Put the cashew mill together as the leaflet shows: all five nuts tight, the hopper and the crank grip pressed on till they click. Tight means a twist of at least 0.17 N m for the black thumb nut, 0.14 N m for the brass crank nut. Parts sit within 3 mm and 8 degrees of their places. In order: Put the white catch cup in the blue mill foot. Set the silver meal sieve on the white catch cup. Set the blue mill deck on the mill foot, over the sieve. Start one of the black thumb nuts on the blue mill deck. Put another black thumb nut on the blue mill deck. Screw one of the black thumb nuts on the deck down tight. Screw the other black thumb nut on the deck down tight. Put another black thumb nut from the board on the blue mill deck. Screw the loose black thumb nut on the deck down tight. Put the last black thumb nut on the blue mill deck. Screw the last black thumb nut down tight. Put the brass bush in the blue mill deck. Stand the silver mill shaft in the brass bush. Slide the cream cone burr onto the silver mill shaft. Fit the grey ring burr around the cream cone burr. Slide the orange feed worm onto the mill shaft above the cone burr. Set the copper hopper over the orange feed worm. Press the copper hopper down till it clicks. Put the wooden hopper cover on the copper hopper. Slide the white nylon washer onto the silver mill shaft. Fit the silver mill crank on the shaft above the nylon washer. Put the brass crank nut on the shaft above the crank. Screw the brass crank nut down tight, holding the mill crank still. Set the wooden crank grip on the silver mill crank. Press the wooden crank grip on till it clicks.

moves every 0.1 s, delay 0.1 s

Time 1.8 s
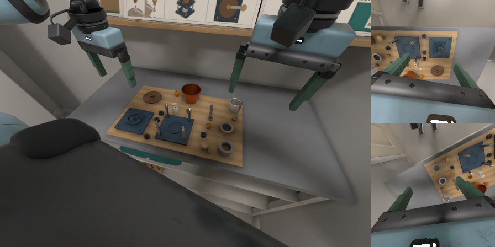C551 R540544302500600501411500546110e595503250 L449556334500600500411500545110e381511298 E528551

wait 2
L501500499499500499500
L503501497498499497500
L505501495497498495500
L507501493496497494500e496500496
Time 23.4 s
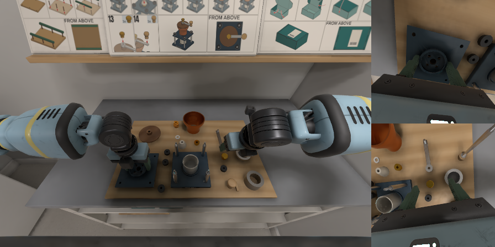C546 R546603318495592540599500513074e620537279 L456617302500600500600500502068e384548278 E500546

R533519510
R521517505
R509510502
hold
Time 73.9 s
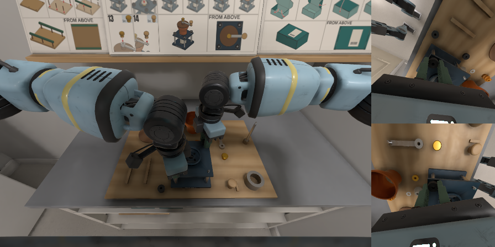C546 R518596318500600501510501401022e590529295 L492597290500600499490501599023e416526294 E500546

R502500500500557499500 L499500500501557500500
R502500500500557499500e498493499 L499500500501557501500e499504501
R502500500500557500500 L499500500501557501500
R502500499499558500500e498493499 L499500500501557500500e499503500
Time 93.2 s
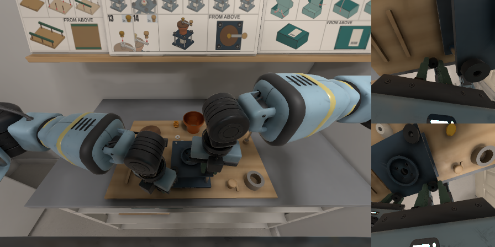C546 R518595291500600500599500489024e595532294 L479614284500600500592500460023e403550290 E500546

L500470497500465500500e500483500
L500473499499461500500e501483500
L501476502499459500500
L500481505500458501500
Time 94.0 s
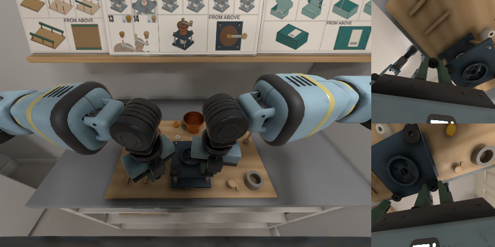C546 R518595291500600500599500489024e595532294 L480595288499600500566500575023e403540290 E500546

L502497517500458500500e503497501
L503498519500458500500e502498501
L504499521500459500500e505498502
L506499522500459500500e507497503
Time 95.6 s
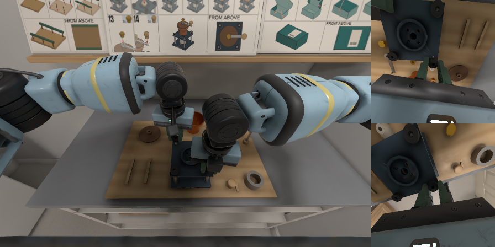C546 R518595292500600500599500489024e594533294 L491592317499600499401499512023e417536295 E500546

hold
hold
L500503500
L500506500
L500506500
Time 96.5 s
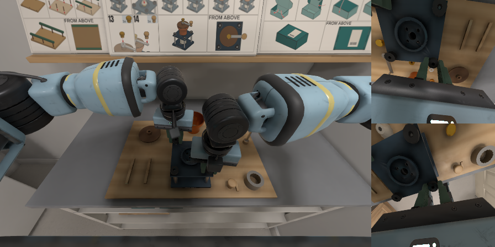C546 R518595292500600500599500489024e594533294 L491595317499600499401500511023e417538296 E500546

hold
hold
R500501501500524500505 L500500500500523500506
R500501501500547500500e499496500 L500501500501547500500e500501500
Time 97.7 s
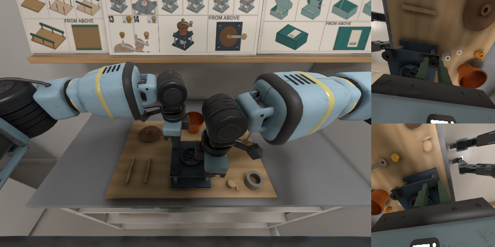C546 R518595292500600500473500404024e594529294 L491596316499600500526501596023e417540296 E500546

R500501500500557500500e499494499 L499501500500557500500e500501500
R500501500500556500500 L499501500501557500500
R500501500500557500500 L499501500500557500500
R500501500500557500500e499495499 L499501500500556501500e500500500
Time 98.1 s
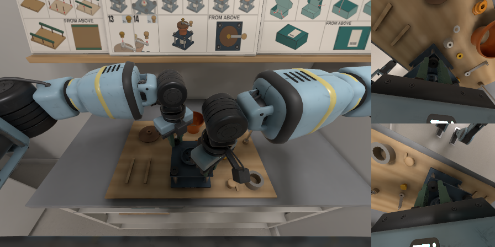C546 R518596292500600500410500457024e593527293 L491596316500600500590500543023e417541296 E500546

R500501500500557500500 L499501500500556500500
R500501499500557499500 L499501501500557500500
R499501500500556499500e497493499 L499501501500557500500e499500500
R499500500500556500500 L499501501500557500500
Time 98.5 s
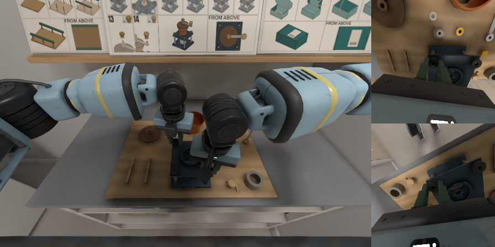C546 R518596292500600500405500530024e593525293 L491596316499600500596500471023e417541296 E500546

R499500500500546500510 L500501501500546500510
R499500500500505500508 L500501501500505500509
R500500500500464500500e500502500 L500501500500464500500e500498500
R500500500500446500500 L500500500500446500500
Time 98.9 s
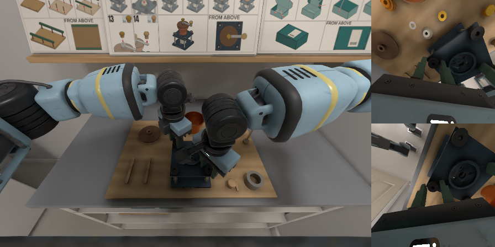C546 R518596292500600500426500567032e593524293 L491597316499600499574500433032e417541296 E500546

R500500500500444500500 L500500500501443500500
R500500500500444500500e502505501 L500500500500443500500e500498500
R500500500500444500500 L500500500500444500500
R500500500500443500500 L500500500500444500500
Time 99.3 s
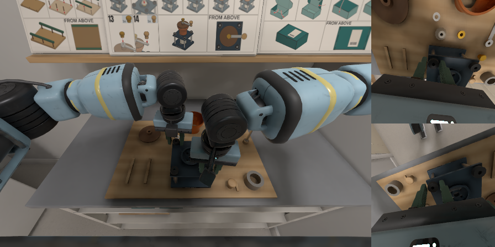C546 R518595292500600501401500489032e593526293 L491597316499600500599501512032e417540296 E500546

R500500500499443500500e501504500 L501500500500444500500e500498500
R500500500499443500500 L500500500500443500500
R500500500500444500500 L500499500500443500500
R500501500500443500500e501504500 L500501500500443500500e499498500
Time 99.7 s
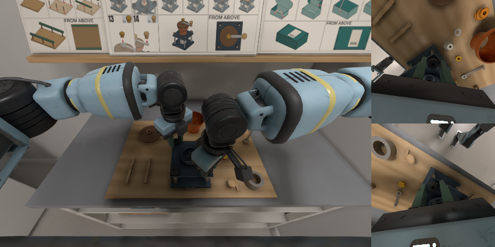C546 R518596292500600500443500418032e594529294 L491597316499600500557500582032e417540296 E500546

R500500500500443500500 L500500500500444500500
R500500500500443500500 L500500500500443500500
R500501500499443500500e501504500 L500500500500443500500e499498500
R500500500499444500500 L500500500500443500500
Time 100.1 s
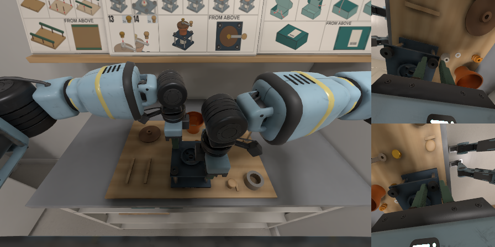C546 R518596292500600500514500401032e594530294 L491597317499600500486500599032e417540296 E500546

R500500500500444500500 L500500500500443499500
R500500500500443501500e501503500 L500501500500444499500e500498500
R500500500500443501500 L500500500500443500500
R500500500500458500487 L501499500500457500487
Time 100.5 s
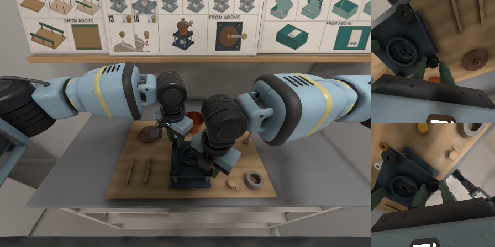C546 R518596292500600500584500446032e594532294 L491597317499600500416500554032e417539295 E500546

R500500500500500500500 L500500500500500500500
R500500500500538500500e500496500 L500500500500539500500e498500499
R500500500500554500500 L499500500500555500500
R500500500500557500500 L499501500500557500500
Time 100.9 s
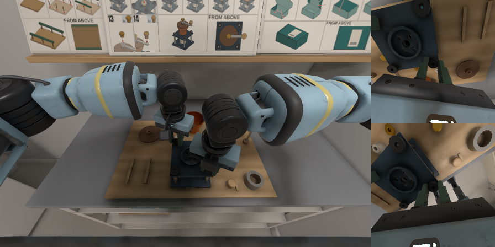C546 R518596292500600500582500443024e594532294 L491596316499600500417499556024e417539296 E500546

R500500500500557499500e498494500 L499501500500557500500e500500500
R500500500500557499500 L499501500500556501500
R500500500500557499500 L499501500500556501500
R500500500500556500500e499494499 L499500500500557501500
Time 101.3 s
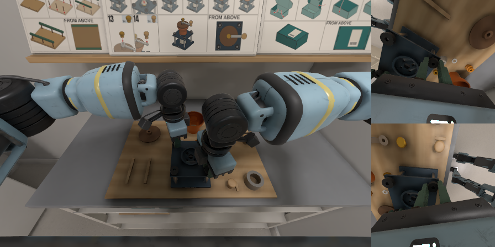C546 R518596292500600500511500401024e594530294 L491596316500600500488500599024e417540296 E500546

R500500500500557500500 L499500500500557500500
R500500500500557499500 L499500500500557500500e500500500
R500500500500557499500 L499501501500557501500
R500500500500557500500 L499501501500557501500
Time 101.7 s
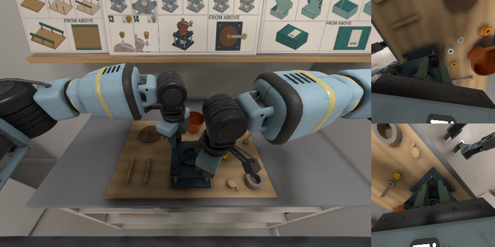C546 R518596292500600500433500426024e593528293 L491597316500600499567501574024e417540296 E500546

R500500500501557500500e499493499 L499500501500556500500e500500500
R500500500500556499500 L499500501501556500500
R500500500500557500500 L499500501501557500500
R500500500500557500500e498493499 L500500501500557500500e500500500
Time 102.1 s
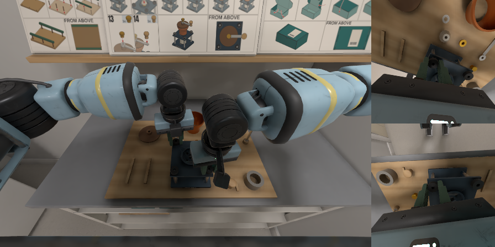C546 R518596292500600500400500502024e593526293 L491597316499600500600501498023e417541296 E500546

R500500500500556500500 L500500501500556500500
R499500500500556500500 L500500501500556500500
R499500500500539499510 L500500501500539500510
R499500500500495500507e499498500 L500500501501496500508e500497500
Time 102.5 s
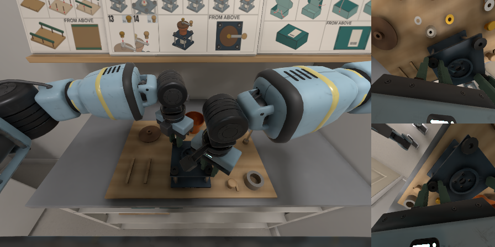C546 R518596292500600500428500570024e593524293 L491596316499600499572500431023e417541296 E500546

R500500500500459500500e500502500 L500500500500459500500e499496500
R500500500500445500500 L500500500500445499500
R500500500500443500500 L500500500500443500500
R500500500500444500500e501504500 L500500500500443500500e501497500
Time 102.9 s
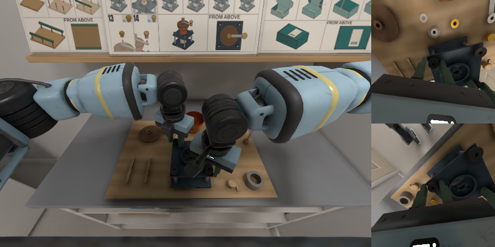C546 R518595291500600500404500527031e593525293 L491596316500600500596500473031e417541296 E500546

R500500500500443500500 L501501500500443500500
R500500500500443500500 L500500500500444500500
R500501500499444500500e501505501 L500500499500444500500e500499500
R500500500499443500500 L500499500500443500500
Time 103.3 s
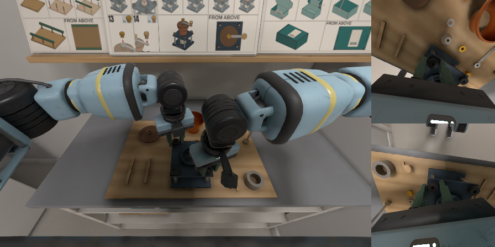C546 R518596291500600500416500445031e594528293 L491597316499600500583501555031e417540296 E500546

R500499500500443500500 L500500500500443500500
R500500500500443500500e501503500 L500501500500443500500e500498500
R500500500500444500500 L500500500500444500500
R500500500500444500500 L500499500500444500500
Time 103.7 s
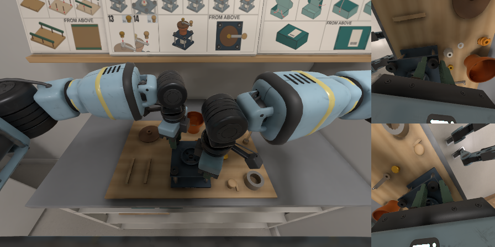C546 R518596292500600500476500403031e594529294 L491597316499600500524500597031e417540296 E500546

R500501500500444500500e501504500 L500501500500443500500e499498500
R500500500500443500500 L500500500500443500500
R500500500500443500500 L500500500500444500500
R500500500499443500500e501503500 L500500500500443499500e500498500
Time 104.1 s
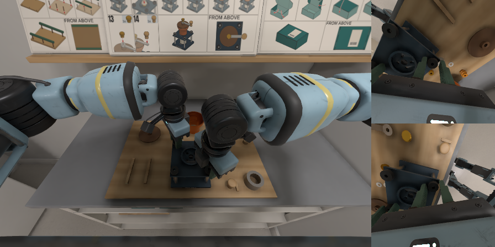C546 R518596292500600501557500418031e594531294 L491597317499600500442499582031e417539296 E500546

R500500500499444500500 L500500500500443499500
R500500500500454501500 L500500500500454500500
R500500500500476501500 L500501500500476500500
hold
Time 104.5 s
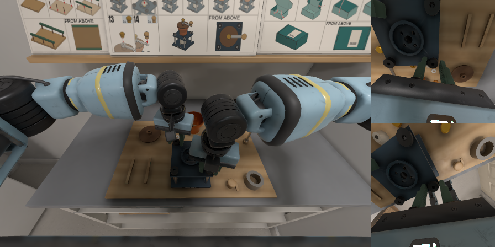C546 R518596292500600500599500483031e594533294 L491597317499600500401499516031e417539296 E500546

R500500500
hold
R500500500500511500488e499496500 L500500500500511500487
R500500500500533499500 L500500500500533500500e500498500
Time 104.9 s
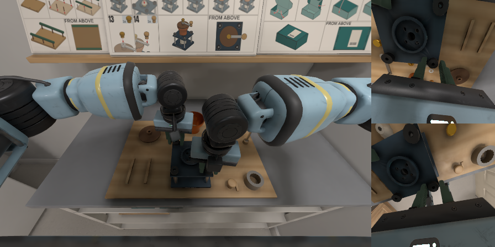C546 R518596292500600500599500489031e595533294 L491597317499600500401499510031e417539296 E500546

R500500500500550499500 L500500500500550500500
R499500500501556500500 L499500500500556500500
R500500500501556500500 L499500500500557501500e500500500
R500500500500556500500 L499500500500557501500
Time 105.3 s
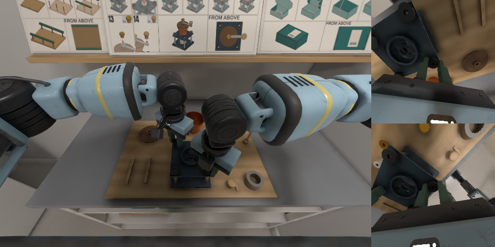C546 R518596292500600501565500424024e594531294 L491597317500600500434500575024e417540296 E500546

R500500500500557500500e499493499 L499500500500557501500
R500500500500557500500 L499500500500556500500
R499500500500557500500 L499500500500556500500
R499500500500557500500e499496500 L499500500500557501500e500499500
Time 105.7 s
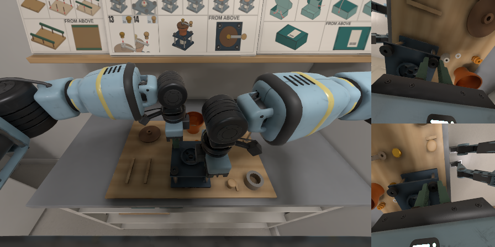C546 R518596292500600501496501400023e594530294 L491597317500600499503501600024e417540296 E500546

R499500500500557500500 L499500501501557501500
R500500500500557500500 L499500501501557500500
R500500500500556500500e499494499 L499500501500557500500e499500500
R500500500500556500500 L499500501500556500500
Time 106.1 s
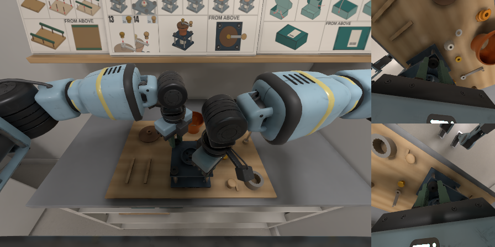C546 R518596292500600500422500437023e594529294 L491597316499600500578501563024e417541296 E500546

R499500500500557500500 L499500501500556500500
R500500500500557500500e498494499 L499500501500557500500e500500500
R500500500500557500500 L500500501501557500500
R500500500500556499500 L500500501501556500500
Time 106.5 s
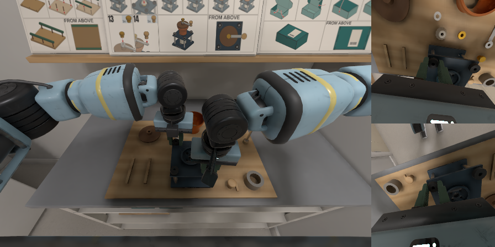C546 R518596292500600500402500517023e593526293 L491597316499600499599501483024e417541296 E500546

R500500500500557500500e497493499 L500500501500557500500e500500500
R500500500500532500510 L500500501500532500510
R500500500500486500509 L500500501500486500508
R500500500500454500500 L500500500500454500500
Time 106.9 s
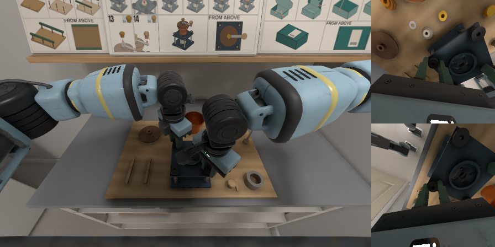C546 R518596292500600500437500577028e593523293 L491597316499600500564500423033e417541296 E500546

R500500500500444500500e501505501 L500500500500444500500e500498500
R500500500500443500500 L500500500500443500500
R500500500500443500500 L500499500500443500500
R500500500500443500500e501504501 L500500500500444500500e500498500
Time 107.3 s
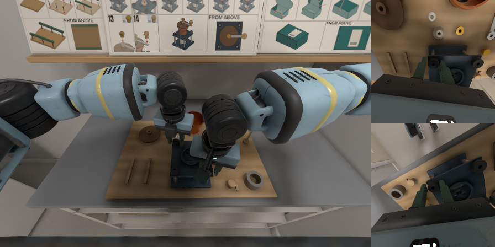C546 R518596292500600500400500502032e593527293 L491597316499600500600501499032e417541296 E500546

R500500501500443500500 L500500500500444500500
R500500500500444500500 L500500500500443500500
R500500500499444500500e500504501 L500500500500443500500e501498500
R500500500500443500500 L500500500500443500500
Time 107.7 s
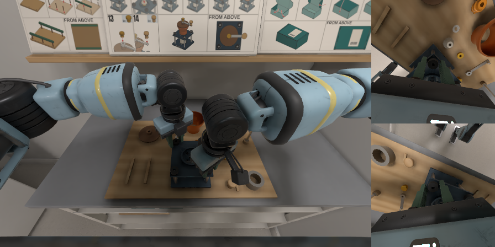C546 R518596291500600501425501433032e594528293 L491597316499600500574501567032e417541296 E500546

R500500500500443500500 L500499500500444500500
R500500500500443500500e500503500 L500501499500444500500e500498500
R500500500500444500500 L500500500500444500500
R500500500500444500500 L500500500500443500500
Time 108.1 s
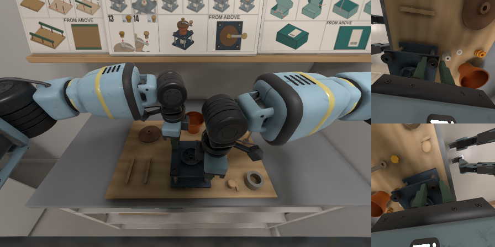C546 R518596292500600501512501401032e594530294 L491597316499600500488500599032e417539295 E500546

R500500500500444500500e500503501 L500501500500443500500e501499500
R500500500500443500500 L500500500500443500500
R500500500500443500500 L500499500500443499500
R500500500500444500487e500502500 L500500500500444499487e500497500
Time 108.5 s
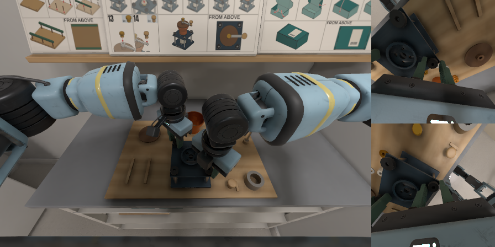C546 R518596291500600500583500444032e594532294 L491597316499600500417499556032e417539296 E500546

R500500500500473500500 L500500500500474500500
R500500500500519500500 L501500500500519500500
R500500500500548500500 L500500500500548500500
R500500500500556500500e499495500 L500500500500556500500e499500499
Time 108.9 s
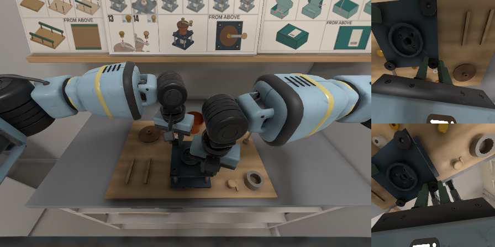C546 R518596292500600500593500463024e594532294 L491597316500600500407500536024e417539295 E500546

R499500500500557500500 L500500500500556500500
R499500500500557500500 L499500500500557500500
R499500500500557500500e499496500 L499500500500557500500
R499500500500557500500 L500500500500557500500e500499500
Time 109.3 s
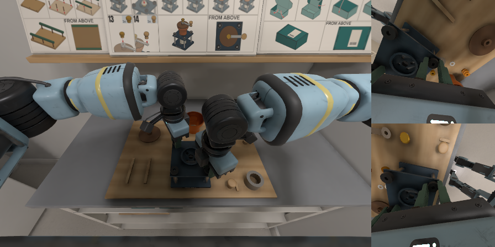C546 R518596292500600500524500403024e594530294 L491597316500600500476500597024e417540296 E500546

R500500500500556500500 L500500500500557500500
R500500500500556500500 L500500500500557500500
R499500500500557500500e498495500 L499500500500556500500e500500500
R499500500500557500500 L499500500501556500500
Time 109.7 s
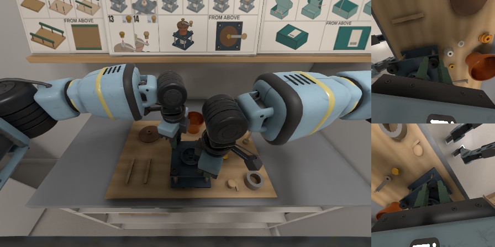C546 R518596292500600500443500418024e594528293 L491597316500600499557501582024e417540296 E500546

R499500500500557500500 L499500500501557500500
R500500500500556499500e498493499 L500500500500557500500
R500500500500557499500 L500500500500557500500
R500500500500557500500 L500500500500556500500
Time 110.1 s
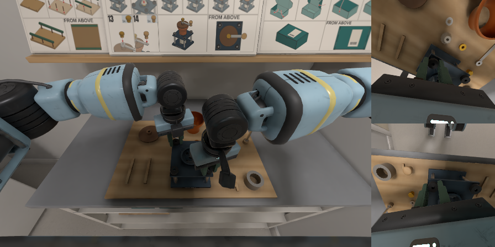C546 R518596292500600500402500479024e593527293 L491597316499600500598501521024e417541296 E500546

R500500500501557500500e499495500 L500500500500557500500e500499501
R500500500501556500500 L500500500500557500500
R500500500500555500510e498494499 L499500500500555500510
R500500500500523500508 L500500500500523500507
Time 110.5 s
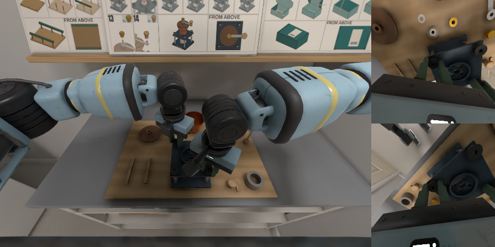C546 R518596291500600500426500568024e593524293 L491597316499600499574500432024e417541296 E500546

R500500500500478500500 L500500500500477500500
R500501500500451500500 L500500500500451500500e500498500
R500500501500443500500 L500500501500444500500
R500500500500443500500e502502500 L500500500500443500500
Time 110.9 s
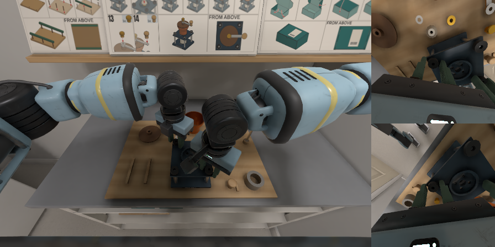C546 R518596292500600501408500539032e593526293 L491597316499600500592500461033e417541296 E500546

R500500500499443500500 L500500500500443500500
R500500500499444500500 L500499500500444500500
R500501500500444500500 L500501500500444500500e500499501
R500500500500444501500e501502500 L500500500500443500500
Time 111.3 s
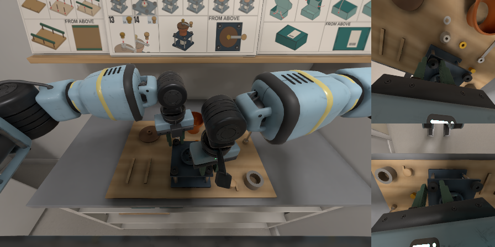C546 R518596292500600500410500456032e594529294 L491597317500600500590501544031e417541296 E500546

R500500500500444500500 L500500500500443500500
R500499500500443500500 L500499500500443500500
R500501500500443500500 L500501499499444500500e500499500
R500500500500444500500 L500499500500444500500
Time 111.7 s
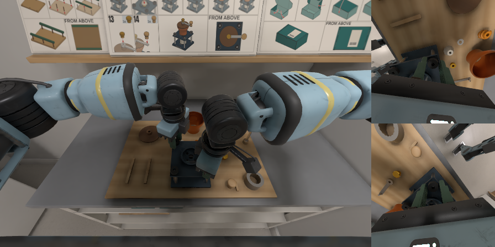C546 R518596292500600500474500403032e594530294 L491597316499600500526501597031e417540296 E500546

R500500500500443500500e499500500 L500499500500443500500
R500500500500443500500 L500501500500443500500
R499499500500444500500 L500501500500444500500
R500500500500444500500 L500501500500444500500e499498500
